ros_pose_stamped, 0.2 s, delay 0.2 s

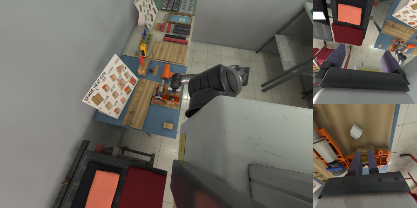R 105 -483 933, 0 0 -100, -100 2 0, 18. L 454 118 1521, 0 0 -100, 0 -100 0, 94. Base. Head -80 69. Camera 170 -55 1711, 6 -36 -93, -98 -17 0
right_pose: {position: {x: 0.1053, y: -0.4832, z: 0.9335}, orientation: {x: 0.700, y: -0.714, z: 0.002, w: 0.001}}
right_gripper: {position: 0.0176}
left_pose: {position: {x: 0.4539, y: 0.1184, z: 1.5208}, orientation: {x: 1.000, y: 0.000, z: 0.000, w: 0.000}}
left_gripper: {position: 0.0940}
base: {forward: 0.0000, left: 0.0000, turn_left: 0.000}
head: {pan: -1.396, tilt: 1.198}

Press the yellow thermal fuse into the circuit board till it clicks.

right_pose: {position: {x: 0.1035, y: -0.4623, z: 0.9308}, orientation: {x: 0.681, y: -0.732, z: 0.002, w: 0.001}}
right_gripper: {position: 0.0000}
left_pose: {position: {x: 0.4538, y: 0.1185, z: 1.5208}, orientation: {x: 1.000, y: 0.000, z: 0.000, w: 0.000}}
base: {forward: -0.0001, left: -0.0001, turn_left: 0.000}
head: {pan: -1.394, tilt: 1.198}
